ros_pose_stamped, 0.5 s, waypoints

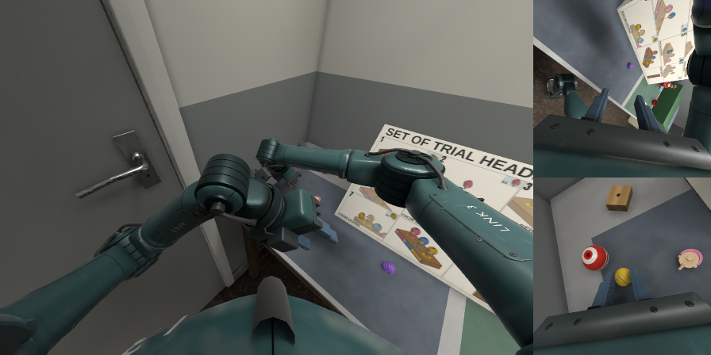R 612 -80 41, 44 -41 -80, -78 -61 -11, 27. L 287 -88 171, 4 -71 -70, -12 -70 70, 46. Base. Camera 113 2 475, 75 2 -66, 2 -100 0
right_pose: {position: {x: 0.6121, y: -0.0804, z: 0.0406}, orientation: {x: 0.845, y: -0.431, z: 0.304, w: 0.087}}
right_gripper: {position: 0.0272}
left_pose: {position: {x: 0.2872, y: -0.0880, z: 0.1714}, orientation: {x: 0.921, y: -0.050, z: 0.042, w: 0.383}}
left_gripper: {position: 0.0456}
base: {forward: 0.0000, left: 0.0000, turn_left: 0.000}

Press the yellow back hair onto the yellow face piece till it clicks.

right_pose: {position: {x: 0.6143, y: -0.0812, z: 0.0353}, orientation: {x: 0.846, y: -0.432, z: 0.302, w: 0.083}}
right_gripper: {position: 0.0220}
base: {forward: 0.0000, left: -0.0002, turn_left: 0.000}
